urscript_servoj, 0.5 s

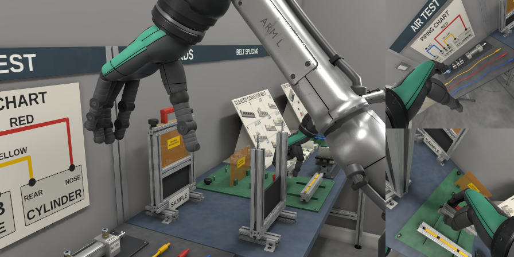R joints 82 85 -91 129 57 -56 47, 424 -276 78, -6 -1 -100, 99 13 -6, 20, tips 15 29 124, 23 64 125, 7 64 125, -10 42 57, -22 42 51. L joints 11 78 40 109 83 -102 12, 380 459 359, 0 0 -100, -100 0 0, 96, tips 15 12 123, 21 -106 124, 4 -106 125, -13 -107 122, -28 -104 102. Torso joints 294. Base. Camera 105 806 465, 51 -83 -21, -85 -52 -2
servoj([1.4290, 1.4838, -1.5797, 2.2544, 0.9919, -0.9711, 0.8159]) # right
rq_move(202) # right
set_thumb([0.015, 0.029, 0.124]) # right
set_index([0.023, 0.064, 0.125]) # right
set_middle([0.007, 0.064, 0.125]) # right
set_ring([-0.010, 0.042, 0.057]) # right
set_little([-0.022, 0.042, 0.051]) # right
servoj([0.1849, 1.3629, 0.7055, 1.9080, 1.4538, -1.7802, 0.2029]) # left
rq_move(0) # left
set_thumb([0.015, 0.012, 0.123]) # left
set_index([0.021, -0.106, 0.124]) # left
set_middle([0.004, -0.106, 0.125]) # left
set_ring([-0.013, -0.107, 0.122]) # left
set_little([-0.028, -0.104, 0.102]) # left
set_torso([0.294])
set_base([0.000, 0.000, 0.0000])

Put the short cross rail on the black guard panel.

servoj([1.5057, 1.2641, -1.6366, 2.1587, 0.9385, -0.9603, 0.6881]) # right
rq_move(242) # right
set_thumb([0.018, 0.054, 0.116]) # right
set_index([0.021, 0.051, 0.121]) # right
set_middle([0.006, 0.052, 0.120]) # right
set_ring([-0.010, 0.042, 0.056]) # right
set_little([-0.021, 0.042, 0.051]) # right
servoj([0.1843, 1.3596, 0.7069, 1.9105, 1.4517, -1.7819, 0.2029]) # left
set_base([0.000, 0.000, 0.0004])
